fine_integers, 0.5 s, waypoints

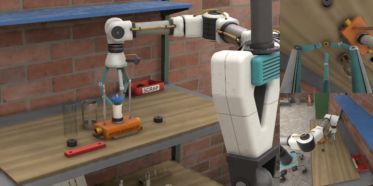R 689 -208 81, -1 1 -100, -1 100 1, 38, tips 0 -26 200, 22 13 200, -22 12 200. Base. Camera -491 1066 637, 61 -74 -29, -77 -64 -1
68939,-20826,8136,185,-31344,-163,3795,0,-2556,20000,2188,1300,19955,-2184,1239,19982,0,0,0

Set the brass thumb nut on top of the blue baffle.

68971,-20869,2483,877,-31447,-40,3835,0,-2577,20004,2268,1234,19979,-2208,1243,19989,13,-8,-1
